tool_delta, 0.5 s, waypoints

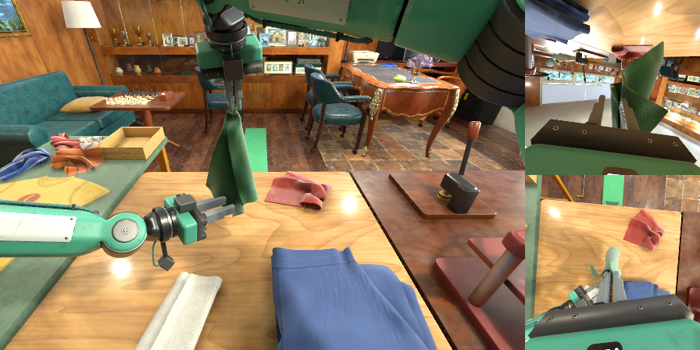R -59 143 510, 0 94 34, 97 -9 24, 4. L -87 357 435, 78 17 61, -61 -1 79, 28. Base. Head 0 32. Camera 1323, 0 53 85, 100 0 0

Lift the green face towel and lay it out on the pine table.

R500499500500500500496 L500501549499500500500
